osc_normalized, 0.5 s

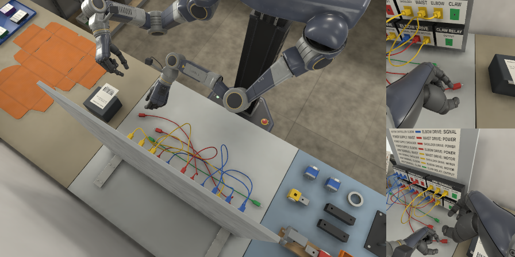R 414 -365 272, -2 62 -79, 96 24 17, 12, tips 15 28 124, 15 66 126, 7 43 74, -10 40 66, -21 39 59. L 411 -307 62, 29 -52 -80, -88 -48 -1, 12, tips 15 -27 125, 15 -66 125, 6 -43 74, -10 -40 66, -22 -39 60. Base. Camera 738 181 1056, -31 -23 -92, -54 84 -3

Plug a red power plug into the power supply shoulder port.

[0.000, 0.001, 0.000, 0.000, 0.000, 0.000, 0.76, 0.000, 0.000, 0.000, 0.000, 0.000, 0.000, 0.000, 0.000, 0.000, 0.000, 0.000, 0.000, 0.000, 0.000, 0.000, 0.135, -0.007, -0.033, 0.000, 0.000, 0.000, 0.75, 0.000, 0.000, 0.000, 0.000, 0.000, 0.000, 0.000, 0.000, 0.000, 0.000, 0.000, 0.000, 0.000, 0.000, 0.000, 0.000, 0.000, 0.000]
